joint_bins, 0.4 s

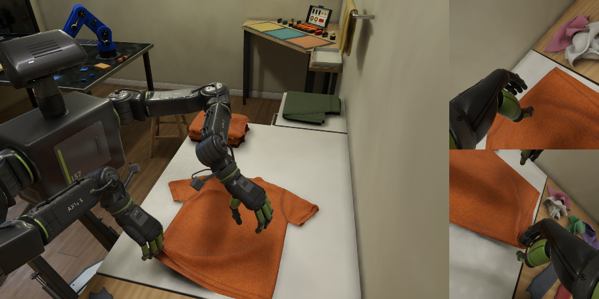R joints 102 36 -101 135 65 -82 94, 358 -73 84, -14 -2 -99, 98 15 -14, 18, tips 15 30 124, 21 63 125, 4 62 125, -13 61 122, -28 62 110. L joints 97 30 -94 96 58 -73 71, 578 82 126, 6 0 -100, -100 1 -6, 42, tips 15 -19 124, 21 -75 125, 4 -75 125, -13 -76 122, -28 -78 109. Torso joints 327. Base. Camera 826 -476 776, -41 72 -56, 88 48 -2

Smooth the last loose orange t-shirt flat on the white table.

128 128 129 126 129 129 126 15 128 131 128 128 123 128 128 123 128 128 122 128 128 122 128 135 151 126 175 133 113 147 111 128 128 128 128 128 128 128 128 128 128 128 128 128 128 128 127 128 128 128
